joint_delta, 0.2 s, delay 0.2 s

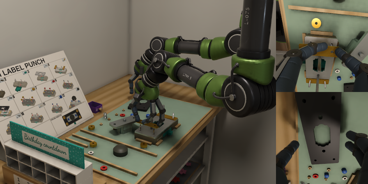R joints 2 12 73 14 -47 158, 602 -223 58, 0 0 -100, -97 -24 0, 93, tips 0 -56 146, 12 55 147, -12 55 147. L joints -29 -12 105 -20 -58 -147, 418 73 91, 0 -1 -100, 100 -1 0, 40, tips 0 35 145, 12 2 142, -12 -47 147. Torso joints 786. Base. Camera -110 1019 630, 48 -80 -37, -85 -52 2

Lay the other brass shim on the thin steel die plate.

R500500500500500500501t500500500i500500500m500500500 L502508470499517500485t500488498i500501500m500517498 B500500500
